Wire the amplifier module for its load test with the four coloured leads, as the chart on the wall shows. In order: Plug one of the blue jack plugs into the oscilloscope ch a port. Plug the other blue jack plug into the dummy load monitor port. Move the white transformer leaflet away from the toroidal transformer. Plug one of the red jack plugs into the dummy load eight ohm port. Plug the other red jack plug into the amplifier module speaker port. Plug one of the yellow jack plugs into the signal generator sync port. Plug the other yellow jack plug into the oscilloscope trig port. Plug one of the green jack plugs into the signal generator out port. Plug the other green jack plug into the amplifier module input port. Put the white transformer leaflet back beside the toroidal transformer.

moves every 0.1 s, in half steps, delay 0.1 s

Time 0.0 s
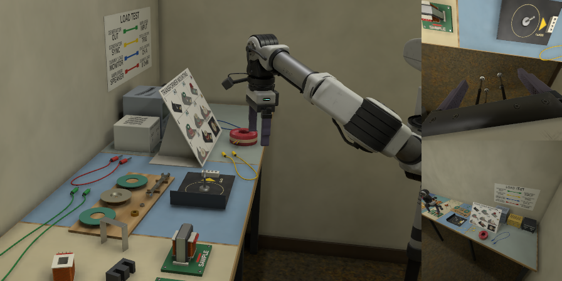C519 R536605553501600500481500598110e585573483

hold
R500496500
R500486500e500486500
R500472500e500470500
R500458500e500458500
R500448500e500454502
R500446500e500452502
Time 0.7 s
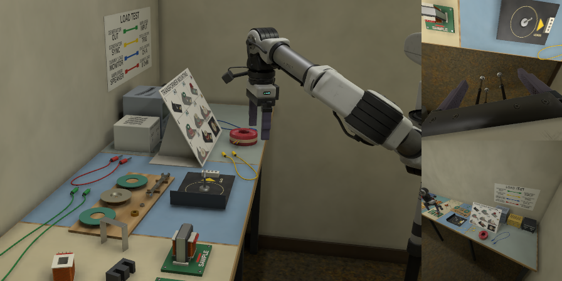C519 R536600553501600500481500598110e585568483

R500448500e500452502
R500454500e500454500
R500456500e500456500
R500458500e500456500
R500458500e500456500
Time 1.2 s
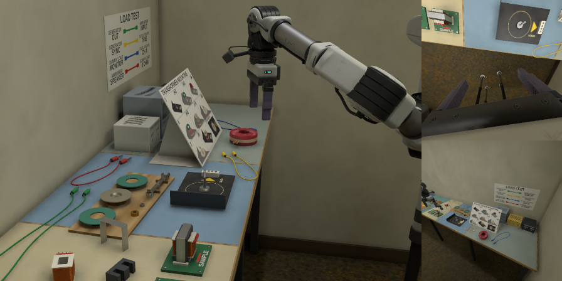C519 R536587553501600500481500598110e585556483

R500456500e500456500
R500458500e500456500
R500456500e500456500
R500458500e500456500
R500460500e500458498
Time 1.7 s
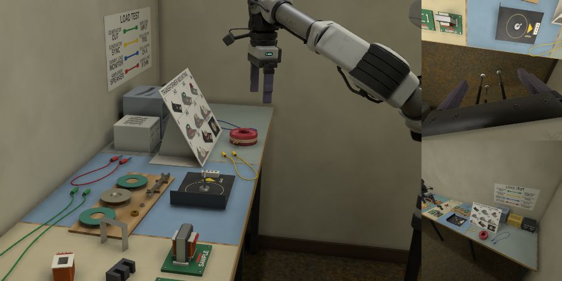C519 R536576553501600500481500598110e585545483

R500470500e498462496
R500484500
hold
hold
hold
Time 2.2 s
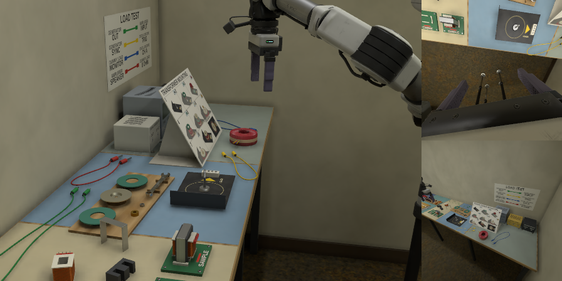C519 R536571553501600500481500598110e585538482

hold
hold
hold
R502500504502500498500
R506504512504502496500e498500502
R510510524508506494500e498502502
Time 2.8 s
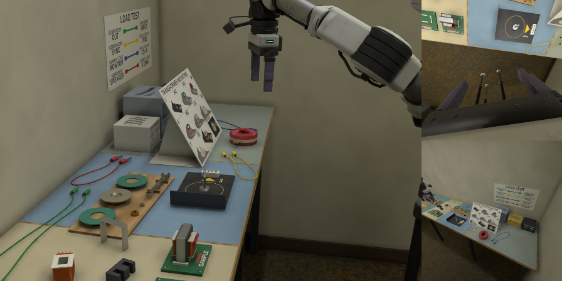C519 R536570553501600501481499598110e585538483

R513514536514508492500e496504502
R521518548520510488500e492508504
R527520561524510484500e490508504
R535520571528510481500e486510508
R540516581532510477500e486512508
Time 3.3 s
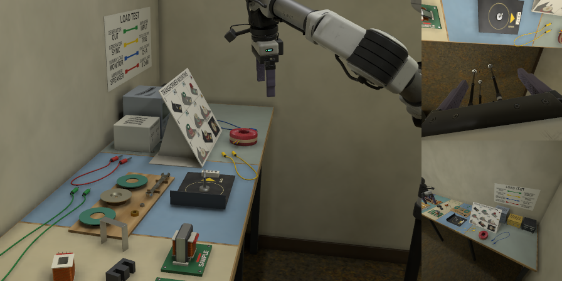C519 R542575567513597518488483598110e583540484

R548514589537510473500e484514508
R552508597541508471500e482516510
R556498601545506467500e482518510
R558488605549502463500e480520512
R556478609549496459500e480522512
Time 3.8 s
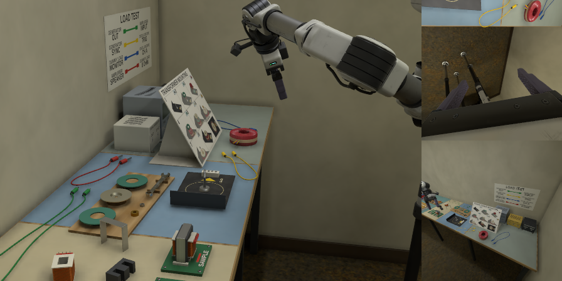C519 R553576588536582545487456589110e579543486

R550470609549492455500e478524514
R540462607549486451500e476528516
R524456604547478447500e476526518
R508458600541470443500e476526520
R488464596535464441500e476528520
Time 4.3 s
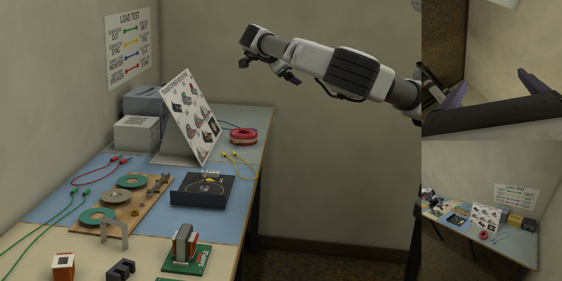C519 R563568615553538576455436562110e573548490

R470474589527458439500e476530522
R452494583519454436500e476530524
R438520577507450434500e478530522
R429552569497448432500e478532522
R427586561485448432500e477532526
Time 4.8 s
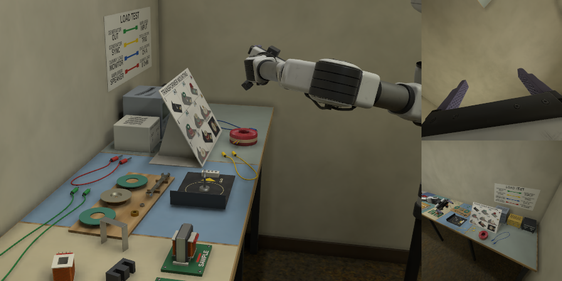C519 R552566636528500596410466527110e567555495

R433618553473448433500e477528530
R443640549461450437500e475524542
R455650547451454445500
R469646545443460455500e473502569
R483632538439466463500e474494580
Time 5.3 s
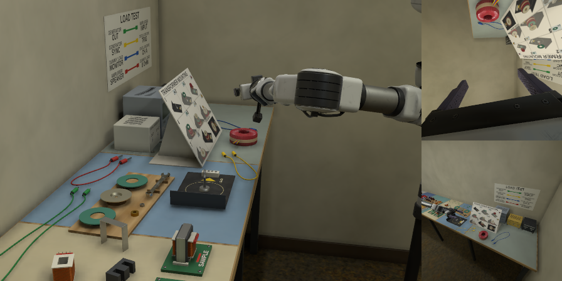C519 R538598649492524597403518487110e561561505

R501620528437472469500e478488584
R522610516437478471500e482490586
R538600503437482473500e488486586
R552588491436488475500e492486582
R562574479438492475500e496488580
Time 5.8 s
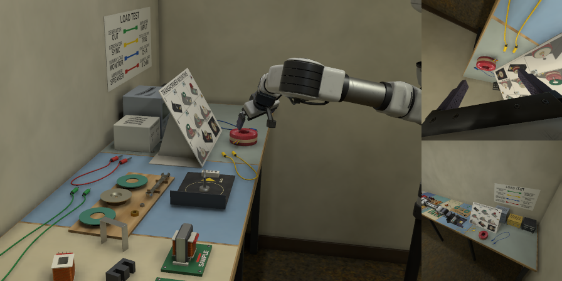C519 R542626654487573567415527455110e556559525

R567562467438494475500
R567550453441492473500
R559534439443486471500e505484554
R545520427445480469500e507480538
R532506421449474471500e507478526
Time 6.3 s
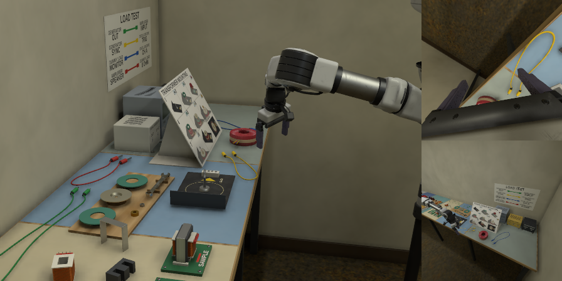C519 R558639643505597523426519436110e556557542

R520496422455472471500e506482512
R511488426461470473500e506480502
R507484434466470475500e504486498
R507482446470474479500e504486496
R507480456476478484500e504488498
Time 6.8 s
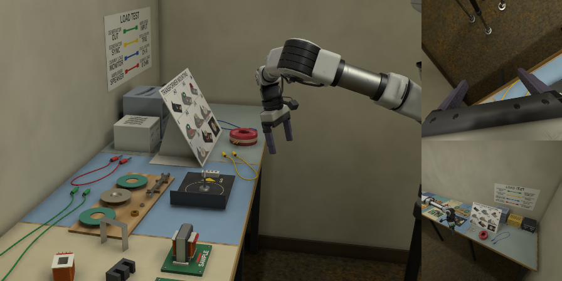C519 R563637625527596492447508415110e557552545

R507482466480482486500e504490498
R505484472484486488500e502494498
R504488480488490492500e502494498
R502494488494494496500e500498500
R502498496498498498500e500498500
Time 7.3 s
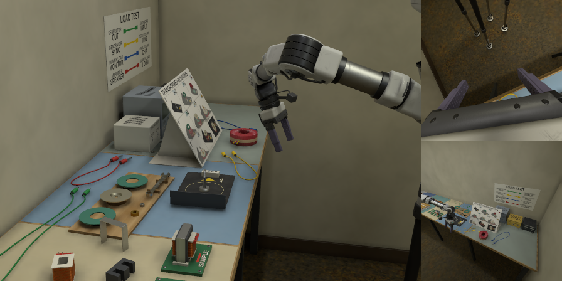C519 R564633618538591483459500409110e558549544

hold
hold
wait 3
B502497498
B505492495
B509486492
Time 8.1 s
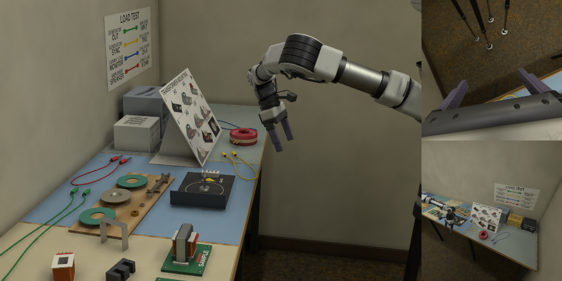C519 R564633618539591483459500409110e558549545

B512481490
B514477487
B517472484
B519468482
B522464480
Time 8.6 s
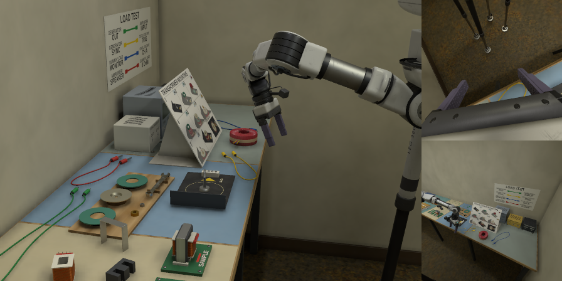C519 R560633632538591482456500410110e550549559

B523461478
B525459476
B526456475
B528454474
B528453474
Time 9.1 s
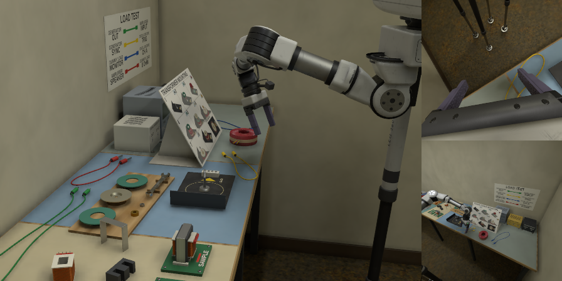C519 R552633660536591479449500414110e537549588

B529452473
B529452473
B529452473
B528454474
B527455475
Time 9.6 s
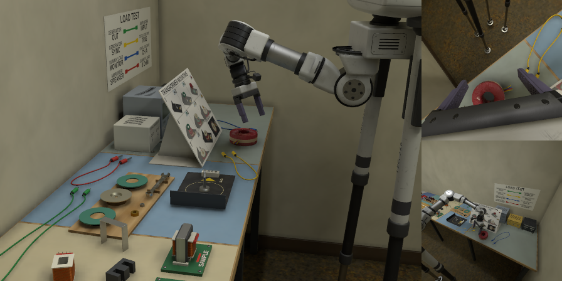C519 R545633695534591475441500419110e523549625

B525457476
B524460477
B522463479
B520467481
B518470483
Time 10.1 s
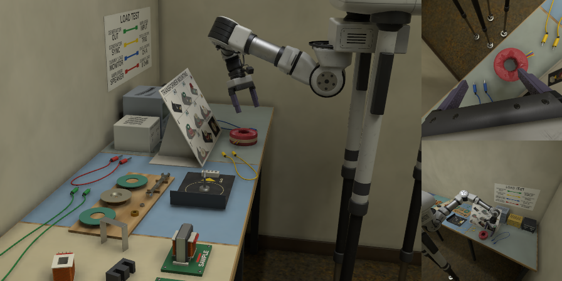C519 R541633726532591472435500424110e514549658

B516475485
B513479488
B510484491
B507489494
R500498500
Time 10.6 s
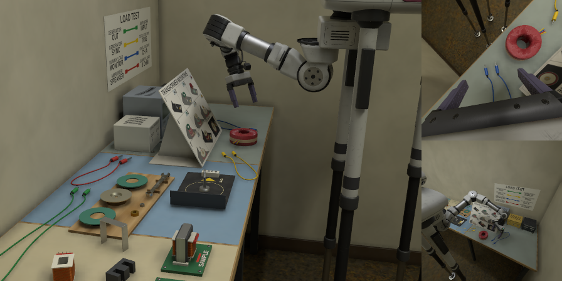C519 R541633745531591471431500428110e510549678

hold
hold
hold
hold
hold
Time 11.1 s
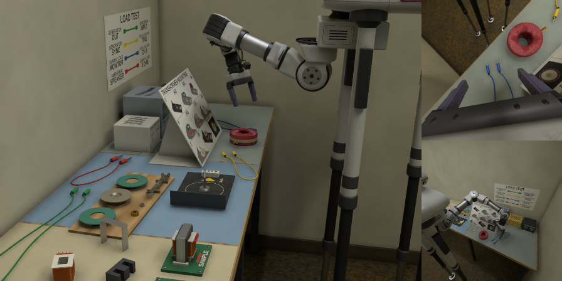C519 R541633746531591471431500428110e510549679

hold
R510524500500500500469e490532502
R518548502500500500460e486550506
R524566502500500500460e490552514
R524564502500502500460e498538518
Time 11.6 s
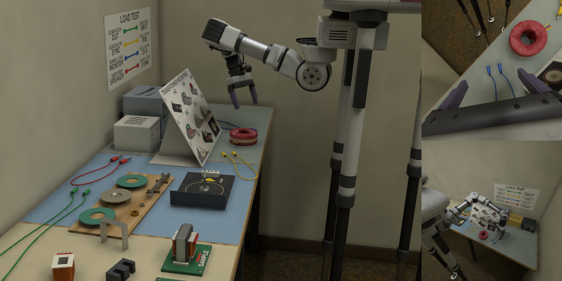C519 R542637746531591471431500428110e508554680

R522554500500502500460e500530516
R516538500500500500460e500520510
R508520500502500500460e500508504
R502508500500500500468
hold
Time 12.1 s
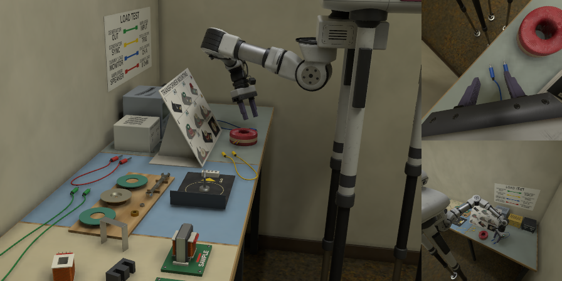C519 R547649747530591471430500429039e508561683

hold
hold
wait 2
R508524494502500500500
R514546488
R514556486e496526502
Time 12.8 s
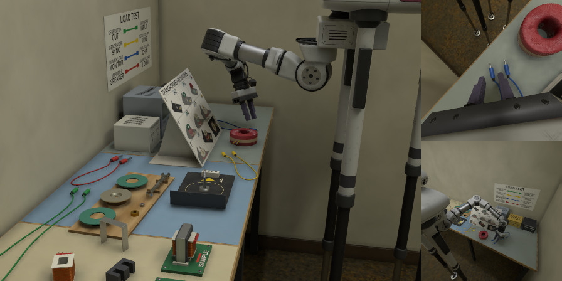C519 R548652746530591471430501429028e508561684

R506546492e500518506
R504536496
R502528500
R500516500
hold
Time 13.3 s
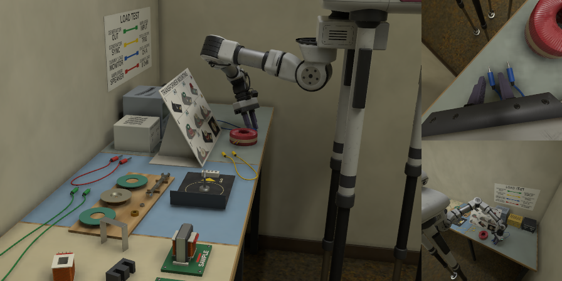C519 R549661745531591471430501429028e507567685

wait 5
R500502500
R500500500502500500472
R500498500
hold
hold
hold
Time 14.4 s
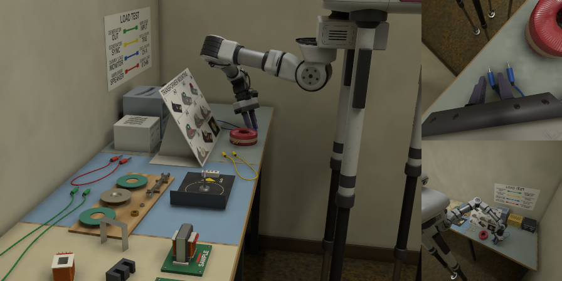C519 R549661745530591472430501429019e507567684

R500500500
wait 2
R498474504500494500500
R496452508502486498500e496472484
R494448516504474496500e493472474
R492462522506466494500e491482472
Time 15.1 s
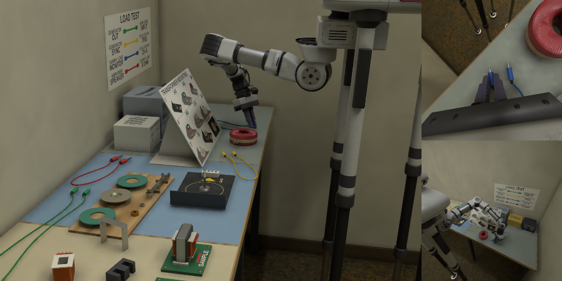C519 R549656745532591473433501426010e507564683

R489472528506460494500e491488472
R487474528508460494500
R487474528508460496500
R487474528508460496500
R485474528508460498500e495482472
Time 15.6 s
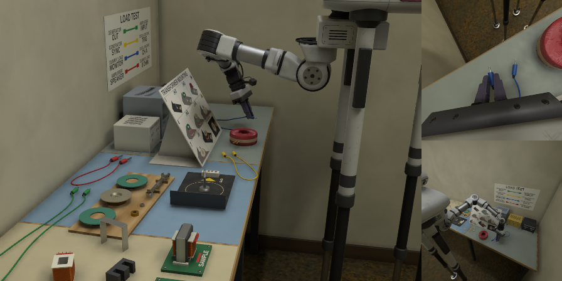C519 R546648752541591491460509409010e504561675

R485474528510460498500e497476472
R485474528510460498500e499474474
R487474528510460498500e498476476
R485476528508460498500e500474478
R483476528510460500500e498484476
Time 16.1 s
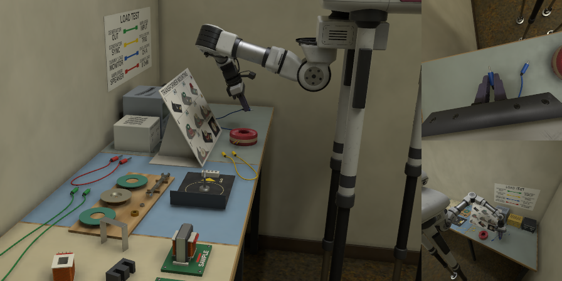C519 R543642759542590512494516401010e504556669

R481478528510460500500e496492476
R483482526510460500500e498488480
R483486528508460500500e498490484
R481490526508460502500e502488490
R481492526508460504500e502492494
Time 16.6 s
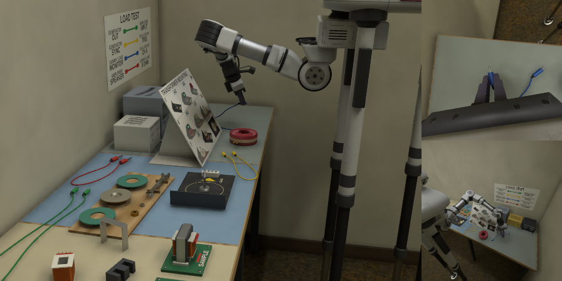C519 R538637766533588534531524408010e503552663

R480494524508460504500e502492496
R481496526508460504500e500500500
R480498524508460504500e500502502
R480500522508460504500e498508502
R478500520508460504500e496516504
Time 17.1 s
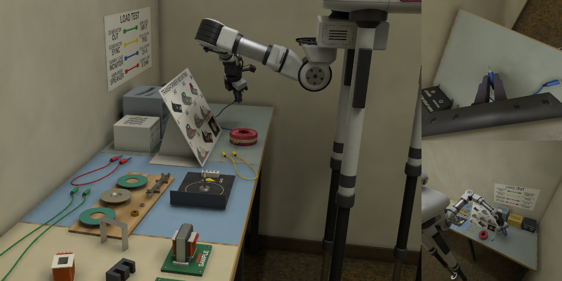C519 R534636772517587547557531424010e503551663

R476500520506460506500e494520504
R472498515506460506500
R470500511506458506500
R468498505506458508500
R468498503504458508500
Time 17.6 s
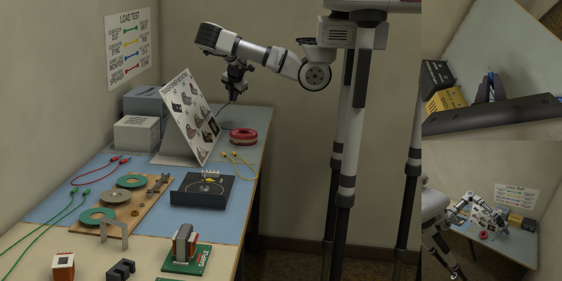C519 R527636776495584554577538449010e503554664

R464498501502460508500e508494520
R464500499502460508500e508496522
R462500497502460508500e508498524
R462498497502458508500e507500526
R464500495502460508500e509500530
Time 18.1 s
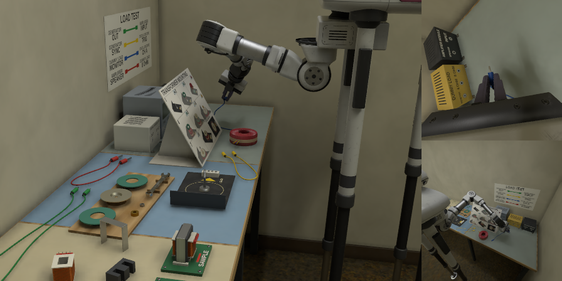C519 R518635776470581550587545479010e505553669

R464500495502460508500
R464500493500460508500
R464498493500460508500
R466498493498460510500
R466498493498460510500e517502540
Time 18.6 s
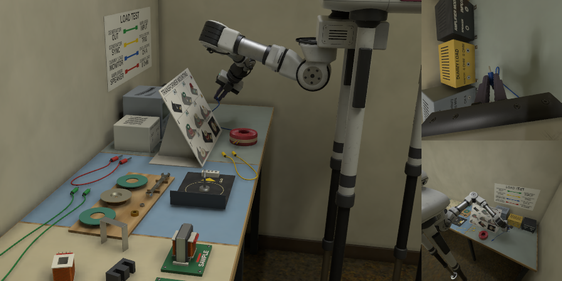C519 R509635775449578536585551510010e507554677

R466500493498458508500e519502542
R466500491498460508500
R466500491496460508500
R466500491496460508500
R468500491496460506500
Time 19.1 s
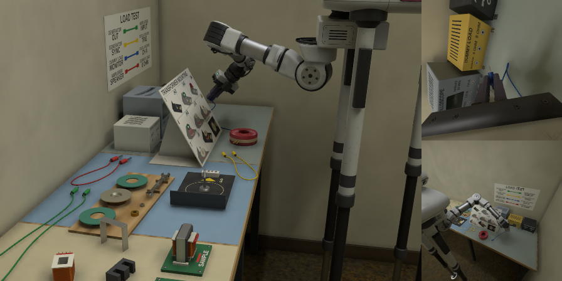C519 R501635773434574514573558537010e511556686

R470500491494460506500e521516540
R470500491494460506500e523516542
R470500491494460508500e523520540
R470504489494460506500e525520543
R470504489494460506500e529518545
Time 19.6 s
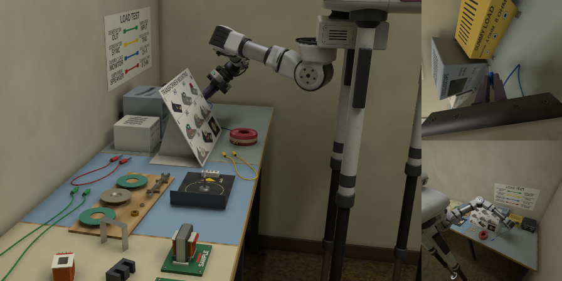C519 R493635770430570486553564556010e516561696

R470502491492460506500
R472502491492460504500
R474504489492460504500
R474502491494462504500
R476502492492464504500
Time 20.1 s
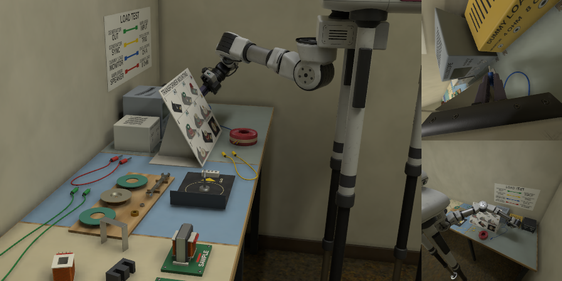C519 R486636768437566458528569566010e523568707

R480502494494470502500
R486502496496478500500
R492500498
hold
R500500498500500502500
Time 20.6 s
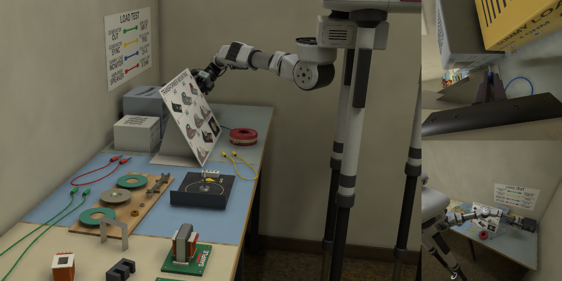C519 R482636766448563442512573568010e531577715

hold
R500500500
hold
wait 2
R490516484
R479532466498500498500
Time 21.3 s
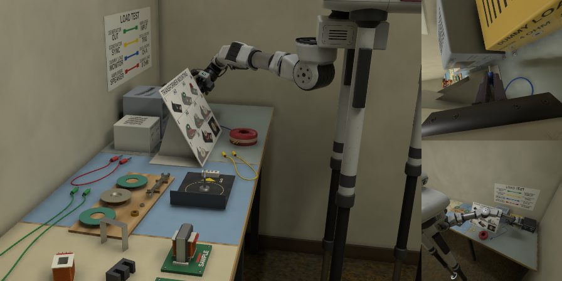C519 R482636766448562442511573568010e530577715

R471542455
R473542455
R473540455
R473540455500498500500e473502473
R477536462
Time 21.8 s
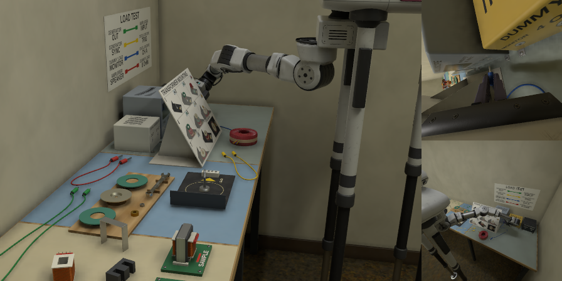C519 R476645756448562441512573567010e522579707

R483530470
R488518482
hold
hold
hold
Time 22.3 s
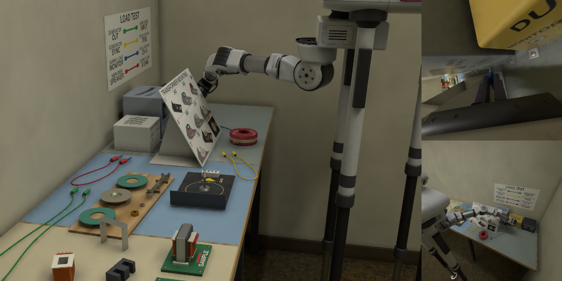C519 R472651750449562441512573567010e518580703

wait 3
R494504504
R488506506
R486506506
R488504506
R488500504
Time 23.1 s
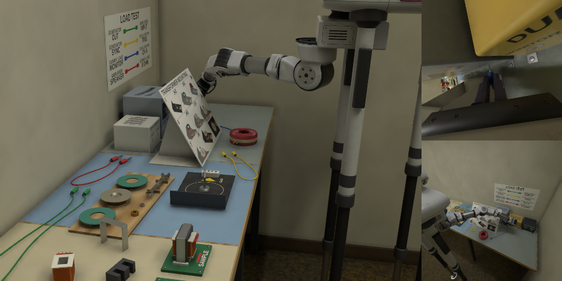C519 R470652751449562441512573567010e520581704

R488500502
hold
hold
hold
R488500502
R482500504
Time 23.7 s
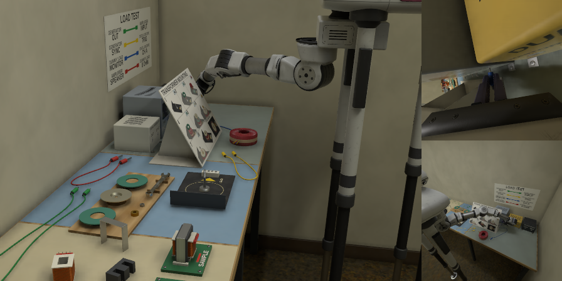C519 R468652751449562441511573567011e520583705

R478502504
R476502504500502502500
R474502503
hold
hold
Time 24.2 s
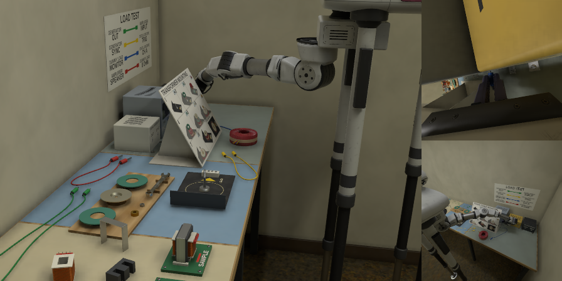C519 R466652752450562439511574566011e523585707

hold
R498502500
R504502498
R506502498
hold
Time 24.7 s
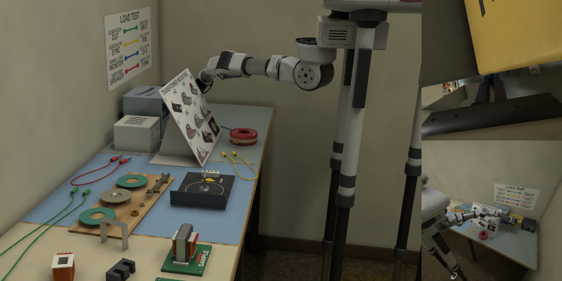C519 R465652752448562441511574567010e521584706

hold
R502500500
R500500500500498498518
hold
hold
hold
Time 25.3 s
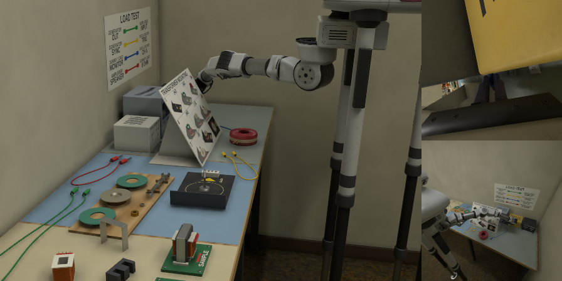C519 R465652752449562441512573567019e521584706

hold
hold
R512484516500506500500
R525468533502514498500e502464504
R533464535504526498500
R530474523506532496500
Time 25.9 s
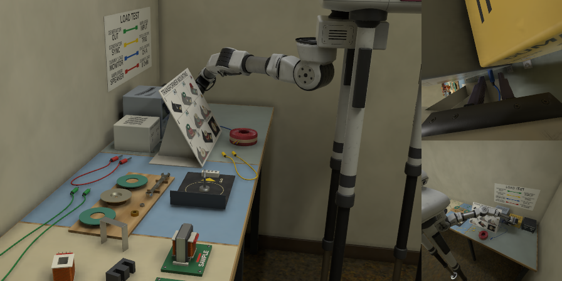C519 R468648756446563445516573567028e522581706

R530484515508536494500
R530486517508538494500
R532486517506540494500e477452462
R532486517506538494500e483454466
R532484515506538494500
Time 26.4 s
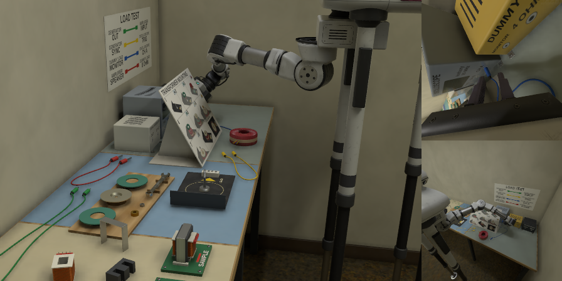C519 R476644760434568468541568561028e515568697

R532484515504538492500
R532484515504540492500
R534486513504538492500
R534488511504538492500e487466460
R534488511504540490500
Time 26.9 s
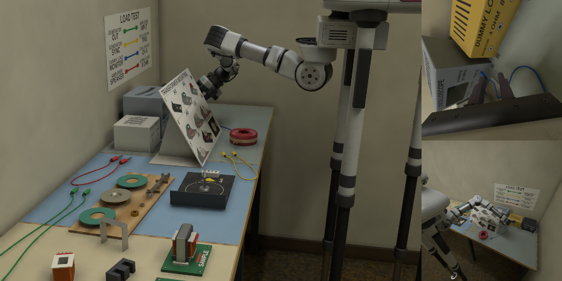C519 R484641764432573494563562547028e510559688

R534486509504540490500
R534486507502540490500
R534488505502538490500
R534490505502538490500e477506446
R534490503502540490500e479510448
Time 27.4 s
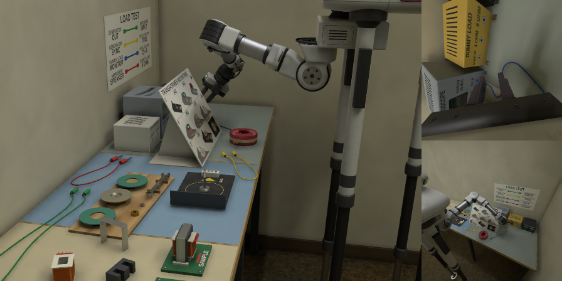C519 R493637766441579518580555524028e507553677

R534492503500540490500
R536492503500540492500
R538494503500540490500
R536496501498540490500
R536496501498540490500e495494468
